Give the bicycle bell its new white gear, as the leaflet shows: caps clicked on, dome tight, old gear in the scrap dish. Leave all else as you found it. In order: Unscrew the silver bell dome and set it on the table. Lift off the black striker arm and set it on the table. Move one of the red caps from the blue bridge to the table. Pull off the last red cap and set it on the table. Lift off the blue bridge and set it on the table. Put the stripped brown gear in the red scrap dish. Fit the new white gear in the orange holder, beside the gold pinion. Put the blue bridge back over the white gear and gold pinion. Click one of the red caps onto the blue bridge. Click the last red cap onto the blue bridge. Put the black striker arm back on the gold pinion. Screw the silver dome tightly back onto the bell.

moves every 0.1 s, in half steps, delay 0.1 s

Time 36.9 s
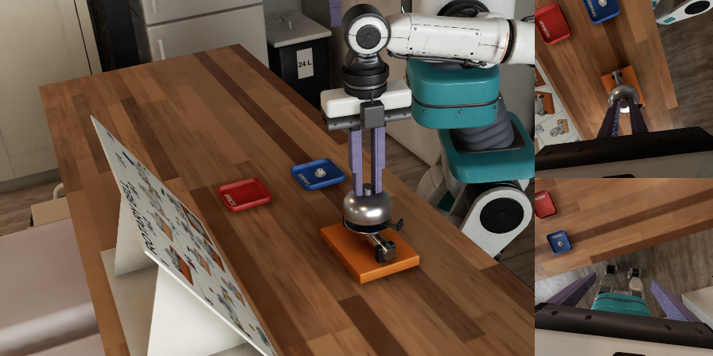C530 R528615625500600500507500600128e540560698 L528644484500600500599500516020e601592492

L502500499500446500500e497498500
L500500500502414499500
L500500500502402499500
L500500500500400500500
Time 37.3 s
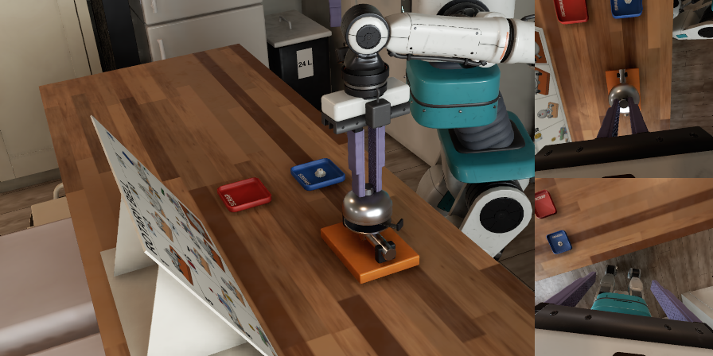C530 R528615625500600500507500600128e540560698 L528644484500600500582500558020e601591492

L502500499499400498500
L502500499500400500500
L502498499500402500500
L500498500500402500500e499486506
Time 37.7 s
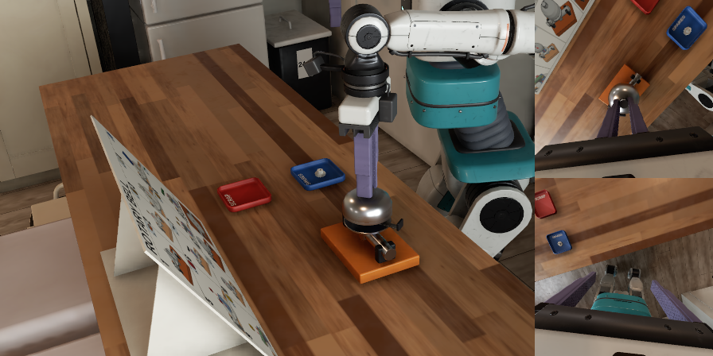C530 R528615625500600500507500600128e540560698 L528644484500600500520500598020e602586494

L500498500500400500500
L500498500500400500500
L502498499500400500500
L502498499500400500500
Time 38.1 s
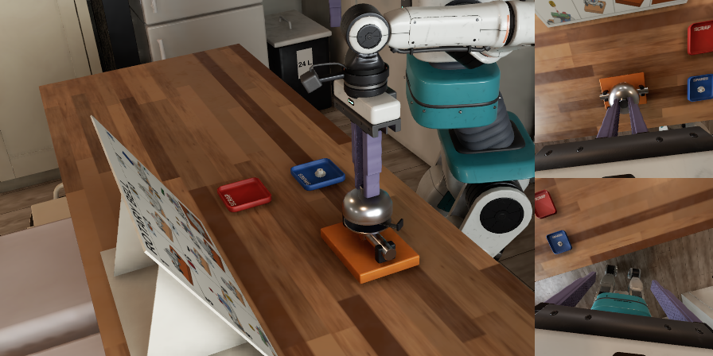C530 R528615625500600500507500600128e540560698 L528644484500600500447500585020e602582496

L502498499502402499500
L502498499500402500500
L502498499500400500500e498476511
L502496499500400500500
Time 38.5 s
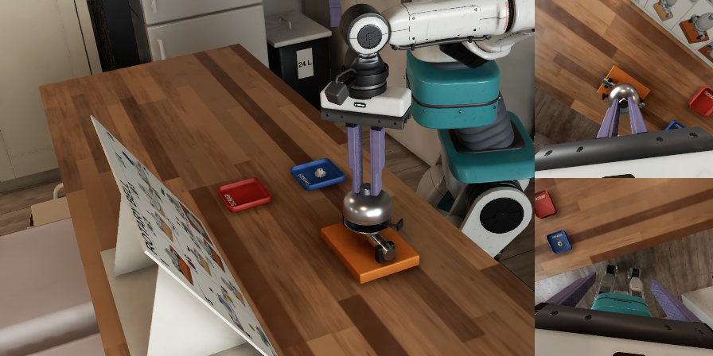C530 R528615625500600500507500600128e540560698 L528644484500600500404500526020e602576498

L502496499500400500500
L500496500500416500500
L500500500499456498500
L500500500500488500500
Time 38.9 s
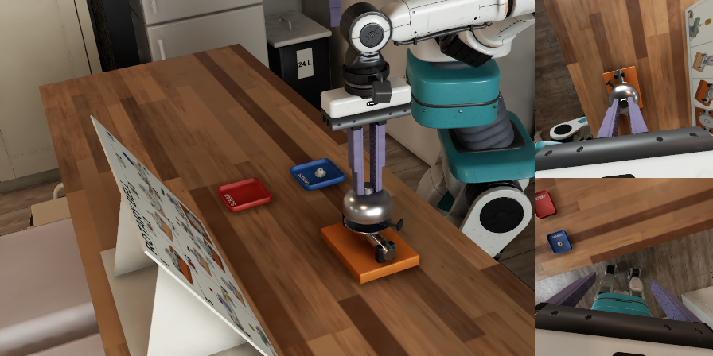C530 R528615625500600500507500600128e540560698 L528644484500600500408500462020e601571501

hold
hold
hold
L500490500
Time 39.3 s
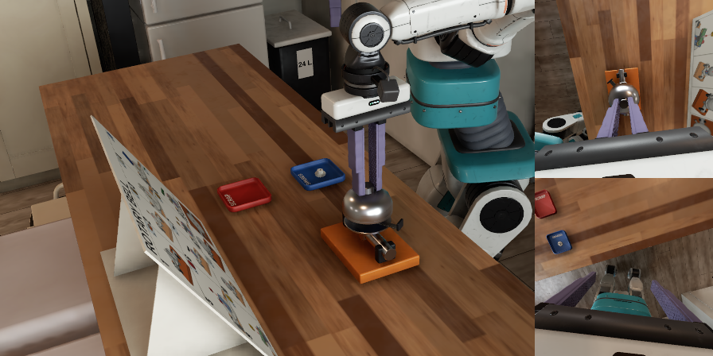C530 R528615625500600500507500600128e540560698 L528644484500600500408500460020e601571501

L500476500
L500456500
L500444500500502500500
L493440500500512500500
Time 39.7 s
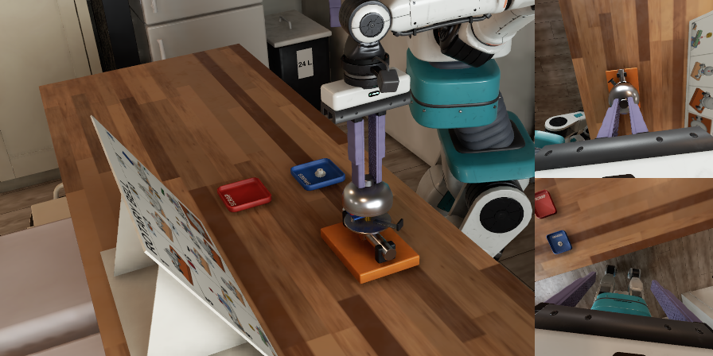C530 R528615625500600500507500600128e540560698 L528637484500600500408500461020e601569503

L481448502500524500500
L463478501499530498500
L446508498499532498500
L440530498500532500500
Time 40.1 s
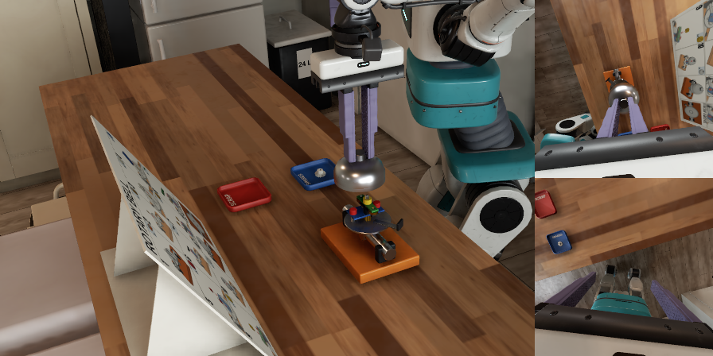C530 R528615625500600500507500600128e540560698 L522629484500600500402500478020e592569502

L444542500501534502500
L449548499501534502500
L450550500500534503500
L452552499500534503500
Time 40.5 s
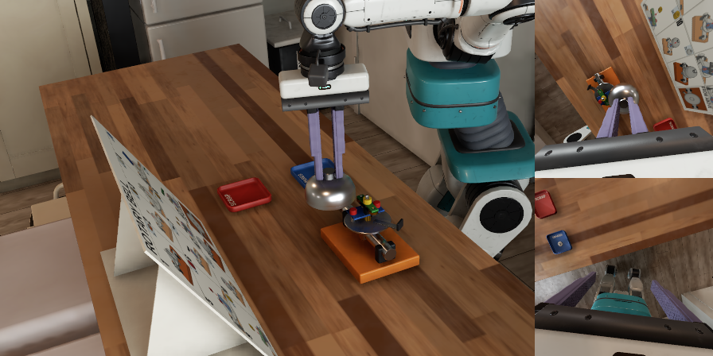C530 R528615625500600500507500600128e540560698 L510638484501600501400501504020e582574498

L457554500498534501500
L462558499498534501500
L467562500501534502500
L476564498501532502500
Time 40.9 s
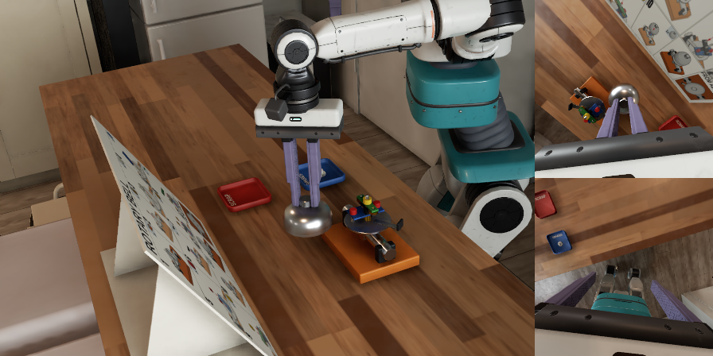C530 R528615625500600500507500600128e540560698 L501651484501600500405501530020e574580496

L484560499498530501500
L491546502498518501500
L498528501
L501516502501500502500
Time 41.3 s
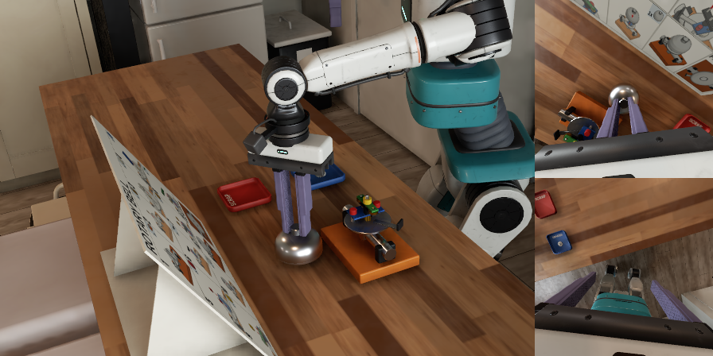C530 R528615625500600500507500600128e540560698 L498663484500600500411501546020e571584495

L500508500
L500504500
hold
hold
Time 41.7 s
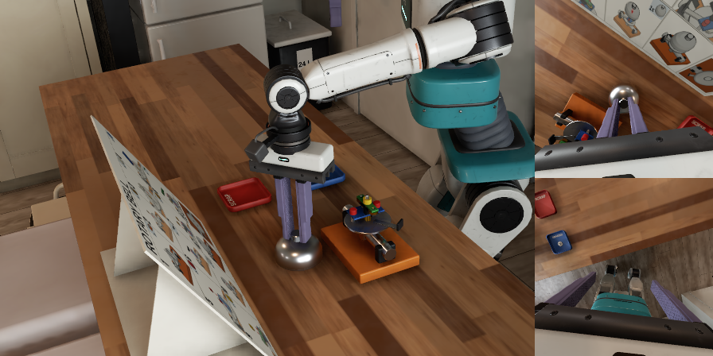C530 R528615625500600500507500600128e540560698 L498664484500600500411500546020e571585495

L500500500500500500516
hold
hold
hold
hold
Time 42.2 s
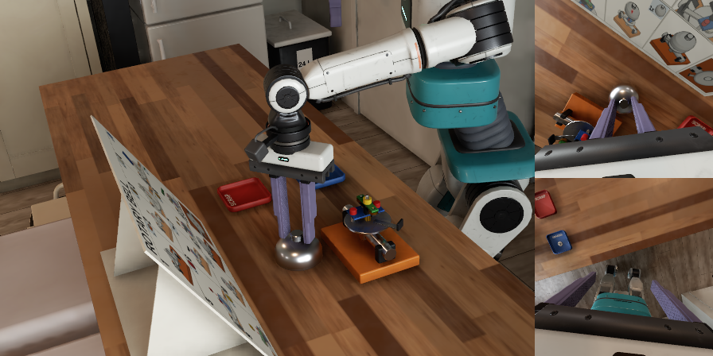C530 R528615625500600500507500600128e540560698 L498664484500600500411500546036e571585495

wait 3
L500492500
L503480500500502500530
L514462499500516500500
L528450501500530500500
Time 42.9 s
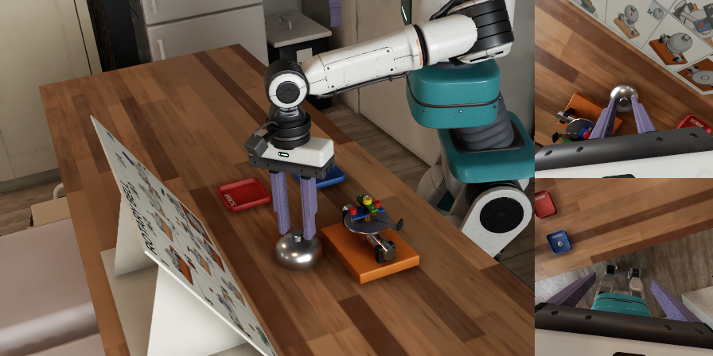C530 R528615625500600500507500600128e540560698 L499660484500600500413500550037e573584495

L541448501500536500500e544502492
L550454500502538499500e548506491
L554460499500538497500
L557464499499538498500
